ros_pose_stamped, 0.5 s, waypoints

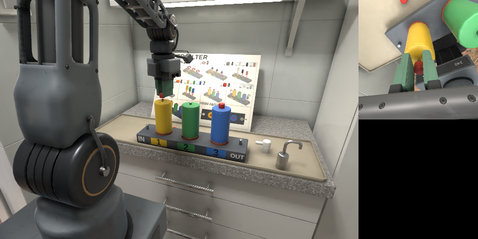R 449 14 179, 0 0 -100, -35 -94 0, 17. Camera -133 -261 364, 85 33 -40, 36 -93 -2
pose: {position: {x: 0.4491, y: 0.0143, z: 0.1793}, orientation: {x: -0.985, y: 0.175, z: 0.001, w: 0.000}}
gripper: {position: 0.0166}

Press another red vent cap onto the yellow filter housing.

pose: {position: {x: 0.4491, y: 0.0142, z: 0.1648}, orientation: {x: -0.985, y: 0.175, z: 0.001, w: 0.000}}
gripper: {position: 0.0003}
